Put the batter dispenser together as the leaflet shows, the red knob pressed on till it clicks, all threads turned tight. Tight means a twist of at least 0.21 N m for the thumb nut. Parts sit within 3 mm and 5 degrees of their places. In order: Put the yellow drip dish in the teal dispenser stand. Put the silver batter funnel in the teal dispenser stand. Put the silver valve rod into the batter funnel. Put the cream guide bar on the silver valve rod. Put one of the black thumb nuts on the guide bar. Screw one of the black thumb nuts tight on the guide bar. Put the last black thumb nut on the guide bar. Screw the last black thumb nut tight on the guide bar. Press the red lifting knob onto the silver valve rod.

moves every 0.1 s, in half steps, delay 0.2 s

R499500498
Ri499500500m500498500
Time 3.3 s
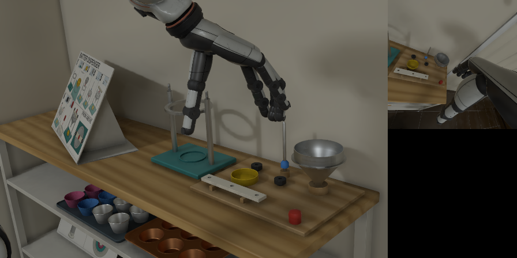C518 R510566463499600500593501537136t521485675i530648677m506649678r482650673l460647646e395497389

Ri497500500m500473498r500485502l500497502
Ri494500500m501437479r501441491l502469509
Ri493500499m502424446r502417458l509424494
R502498499m503448440r503433425l510416454
Rm502480459r502472437l506449436
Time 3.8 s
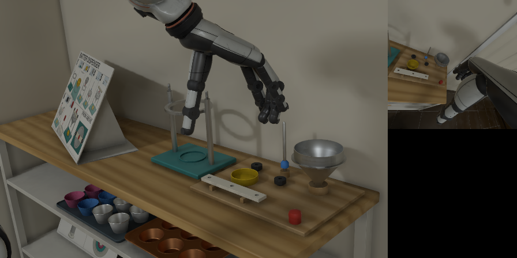C518 R509566463499600500593501537117t521484675i525648677m506597664r483604669l462623654e395497389

Rm501496485r501496469l501488453
Rm500499492r501500493l500501483
Ri500501500m500500494r501500497l501501493
R500502503502502499500t500506501i500496500r500500498l501501495
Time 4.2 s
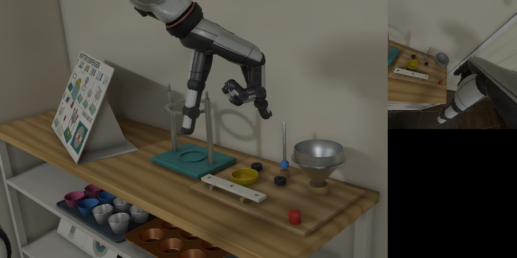C518 R510566463499600500593501536097t521484675i522643678m509562612r485557597l469554592e395497389

R499508508504508499500t500511501i500490500
R499518521507516499500t500514501i500488500
R500528533510524497500t500513500i500489500
R501534540512528496500t500512500i500488500
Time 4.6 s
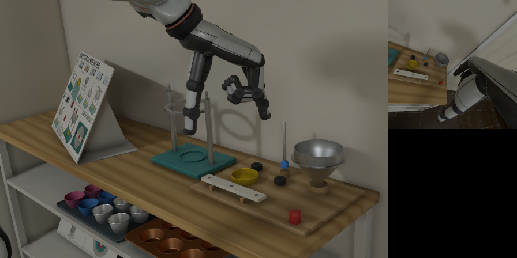C518 R510566464500600501594500534087t522491676i522637678m509562606r486557594l470555585e395497389

R500534546513530494500t500512500i500490500
R500536546515532496500t500505500i500496500
R500538546516532495500t500504500i500498500
R500538546516532495500t500501500
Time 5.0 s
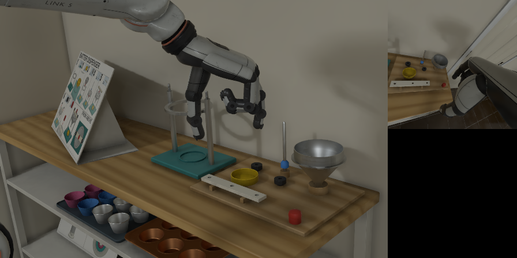C518 R510573473503600509599495514063t522508677i522622678m509562606r486557594l470555585e399496390

R499538547515532496500t500509500i500490500m500500498r500500498l500500498
R500538548515532496500t500502500i500499500m500500499r500501500l501500500
R500538548515532496500t500508500i500494500m500500499r500500499l501500500
R500538546515532496500t500498500i500505500m500500501r500500501
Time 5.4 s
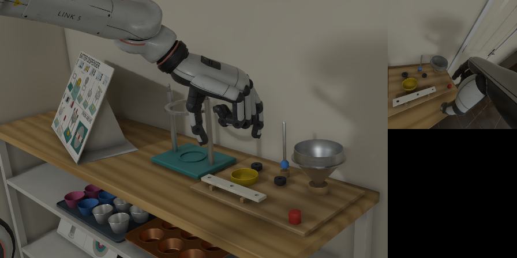C518 R511583485511598519599492486052t522515677i522615678m509562605r486557593l470555584e407495397

R500538546515532496500
R499538547515532496500
R499536547515532496500
R499538547516532495500
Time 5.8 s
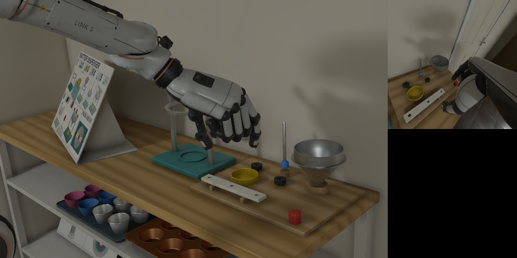C518 R511591496520595526592491462055t522514677i522619678m509562605r486557593l470555584e415496408

R500538548515532496500
R500538548515530496500
R499538547515530496500
R499538544515530496500
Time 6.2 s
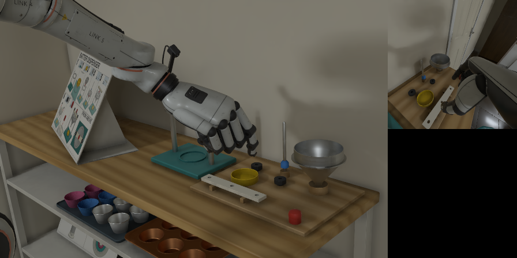C518 R512599507530591530579494439056t522514677i522619678m509562605r486557594l470555584e421500424

R499536544513528497500
R500532536510522497500
R500528526508514497500
R500518516504506499500
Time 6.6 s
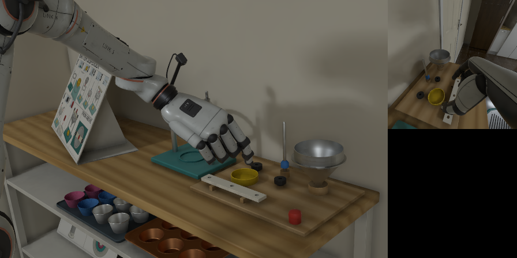C518 R512607517539587531564499423056t522514677i522619678m509562605r486557594l470555584e426506438

R498510507503502500500
R498504501
hold
R500498497
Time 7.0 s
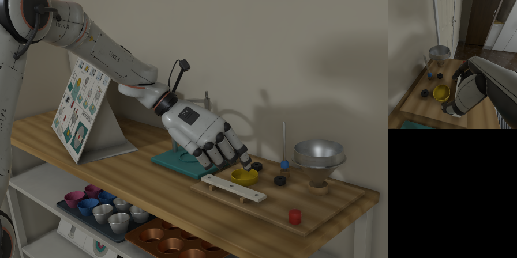C518 R512611520542586531559500420056t522514677i522619678m509562605r486557594l470555584e427508442

hold
hold
hold
hold
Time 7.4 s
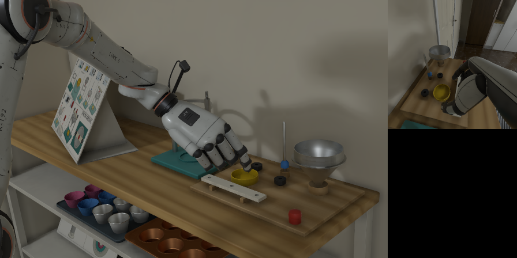C518 R512611521541586531560500420056t522514677i522619678m509562605r486557594l470555584e427508441

R498496494
hold
hold
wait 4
R504504502
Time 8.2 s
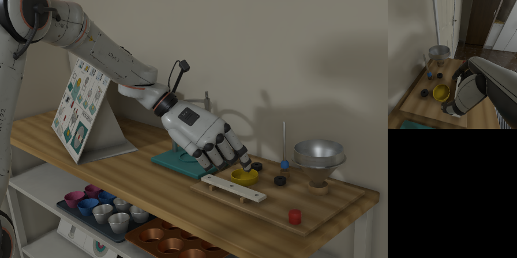C518 R512611520541586531560500420056t522514677i522619678m509562605r486557594l470555584e427508441

R512514506
R520526509
R524532514
R525532516500500500500
R521528514
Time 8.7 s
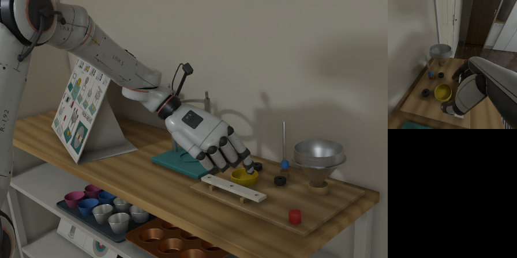C518 R515615522541586531560500420056t522514677i522620678m509562605r486557594l470555584e430511445

R515518509
R508508504
R504502499
hold
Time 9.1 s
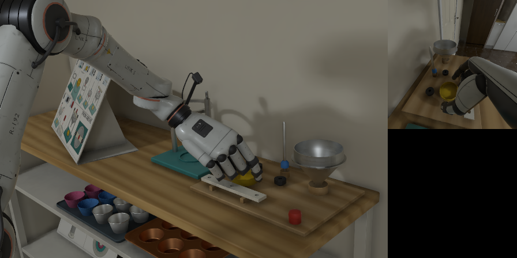C518 R520621525541586530560500420056t522514677i522619678m509562605r486557594l470555584e432515449

hold
hold
R499500498
R499504498
R498508497
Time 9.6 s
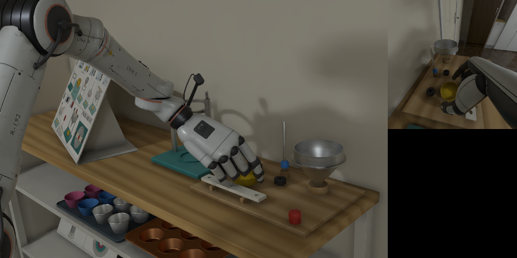C518 R520621525541586531560500420056t522514677i522619678m509562605r486557594l470555584e432515449

R498508497
R499506498
R499506498
R499508498
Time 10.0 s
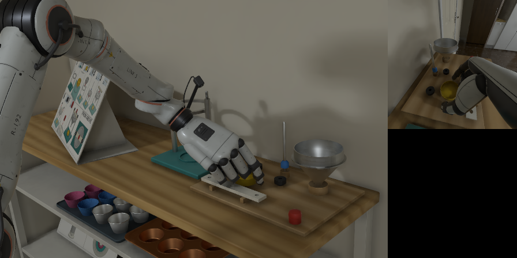C518 R520623525541586531560500420056t522514677i522620678m509562605r486557594l470555584e433516450

R499498498
R500496497t499499500i499500500
hold
R499498496
